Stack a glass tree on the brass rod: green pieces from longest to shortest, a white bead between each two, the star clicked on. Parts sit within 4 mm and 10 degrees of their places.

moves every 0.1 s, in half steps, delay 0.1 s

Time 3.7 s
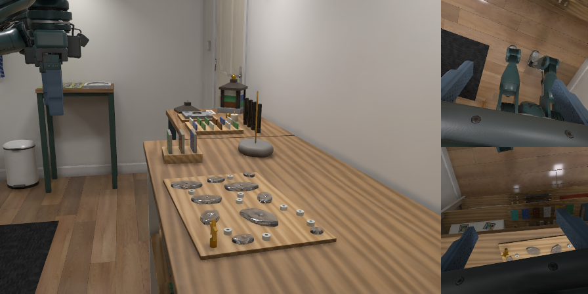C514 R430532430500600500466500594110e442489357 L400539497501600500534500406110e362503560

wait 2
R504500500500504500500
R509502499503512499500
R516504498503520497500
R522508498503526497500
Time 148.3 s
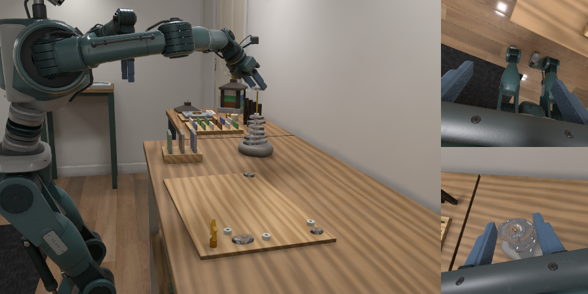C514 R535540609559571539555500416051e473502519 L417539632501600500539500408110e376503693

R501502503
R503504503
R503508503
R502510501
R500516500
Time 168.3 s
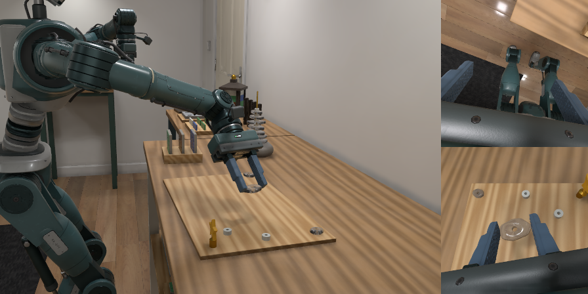C514 R521577461539571441417500444043e441516451 L417539632501600500539500408110e376503693

R524466608500464500500
R521466610502464501500
R519466609502464501500
R519466609500464500500
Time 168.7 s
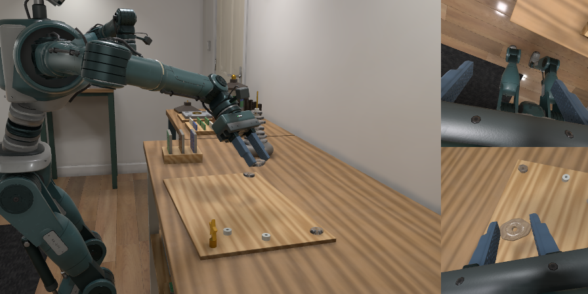C514 R526569484554571454435500424043e446515456 L417539632501600500539500408110e376503693

R518466612500462500500e532484532
R516466612500462500500e535480537
R514466611500464500500
R512466610502464501500
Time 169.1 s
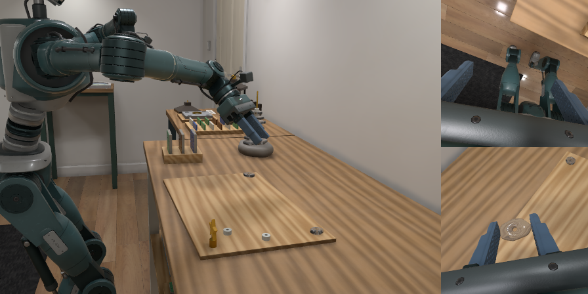C514 R529562508564571470458500409043e453512462 L417539632501600500539500408110e376503693

R511466612502464501500
R509466611500464500500
R508464611500464500500e529480546
R508464611500462500500e526478547
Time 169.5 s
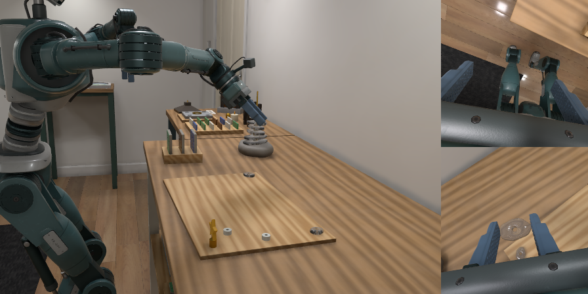C514 R532554532570571488484499401043e460509472 L417539632501600500539500408110e376503693

R505466612503462499500e526484549
R502466613503464499500e524484553
R501466612500464500500
R501466610500464500500
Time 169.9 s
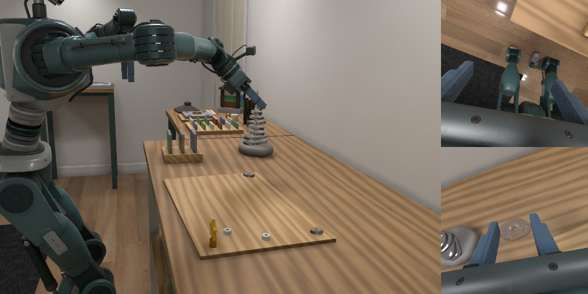C514 R533547556570571508511500401043e466505482 L417539632501600500539500408110e376503693

R501466612502464501500
R501472612502464501500
R501476612500468500500
R503484611501472498500e514492579
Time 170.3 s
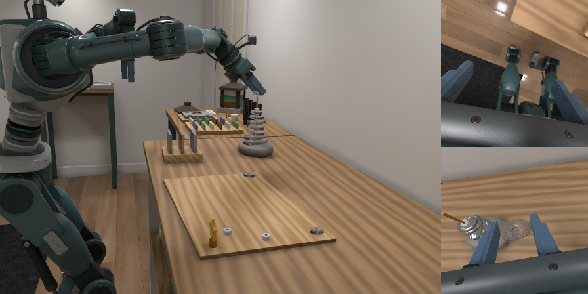C514 R533540580565571526537500407043e471503496 L417539632501600500539500408110e376503693

R507494606501476498500e509496579
R509502585501482498500
R508508568500488500500
R506510545
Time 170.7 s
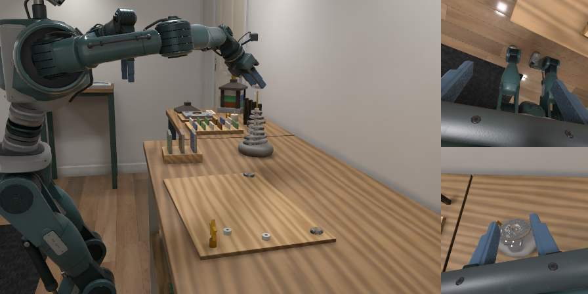C514 R534538602560571537553500415043e473502512 L417539632501600500539500408110e376503693

R502510527
R502506512
R501504503
hold
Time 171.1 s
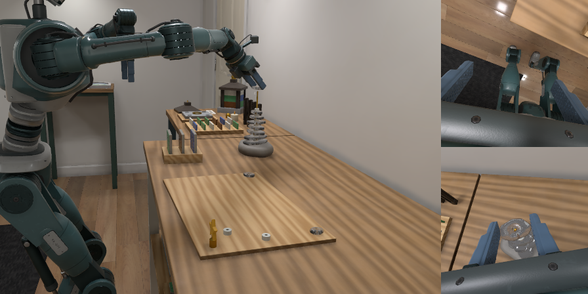C514 R535540609559571538555500416043e473503519 L417539632501600500539500408110e376503693

hold
hold
R501502503
R502502505
R500504504
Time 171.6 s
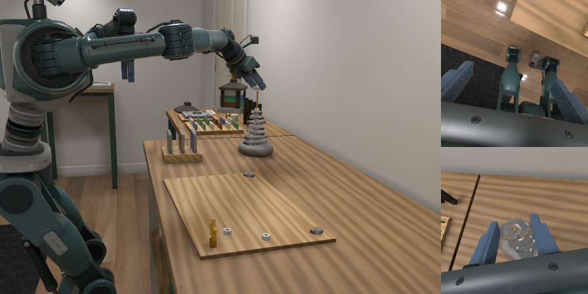C514 R535540609559571538555500416043e473504519 L417539632501600500539500408110e376503693

R499506502
R500508500
R500508500
R500508500
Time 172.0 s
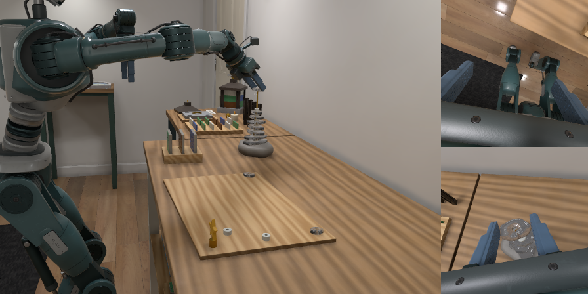C514 R535541610559571538555500416043e473504520 L417539632501600500539500408110e376503693

R500510500
R500512500500498500500
R500510500
hold
